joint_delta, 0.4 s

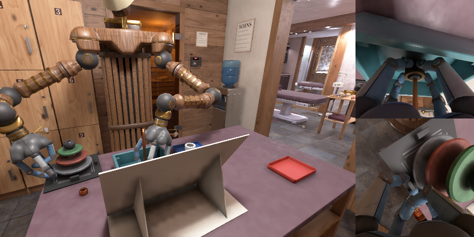R joints 82 64 -95 109 82 -86 0, 557 -385 32, -3 34 -94, 89 43 13, 54, tips 0 -31 181, -26 0 114, 0 43 179, -12 12 180. L joints 40 62 -91 107 63 -78 -48, 654 19 40, 13 -30 -94, 40 89 -23, 45, tips 0 17 179, 18 0 178, 2 -47 182, -48 2 182. Torso joints 371. Base. Camera 1294 -85 469, -89 32 -32, 34 94 1

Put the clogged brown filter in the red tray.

R502499500501498502500485t500518492i500500500m500500500r509483496 L494526530521531468517485t500499500i498499499m497513497r513497497 B500500500
